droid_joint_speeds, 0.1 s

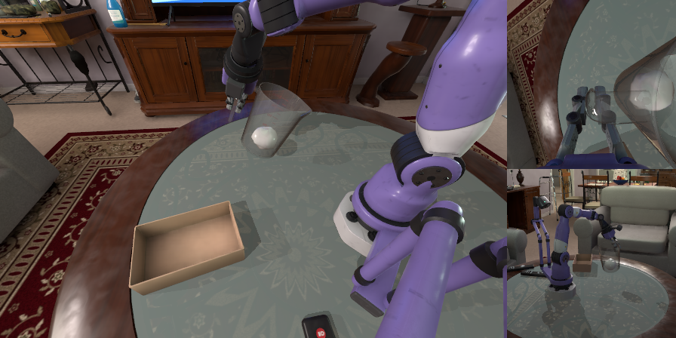R joints -23 6 105 32 42 -120, 370 42 192, 47 -22 -85, -82 -48 -33, 9. Camera 53 339 409, 46 -53 -71, -75 -66 0

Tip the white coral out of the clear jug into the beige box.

[-0.35, -0.01, -0.19, -0.32, -0.09, 0.36, 1.00]
